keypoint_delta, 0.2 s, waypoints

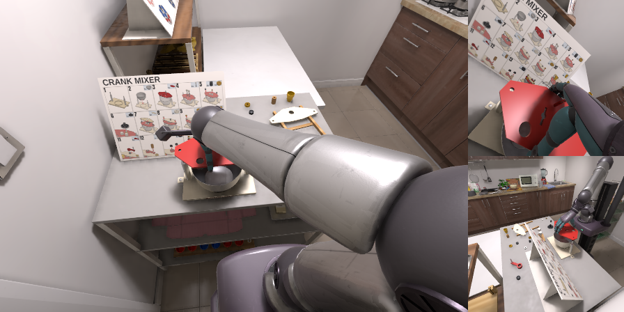R -73 472 400, -1 100 2, -11 -2 99, 96, tips 16 -24 117, 21 117 117, 4 117 119, -12 116 116, -28 109 99. Base. Camera 633, 0 78 62, 100 0 0

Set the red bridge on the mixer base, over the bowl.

R502507501499499500498499500t496506502i500485505m501492502r501492503l500501500
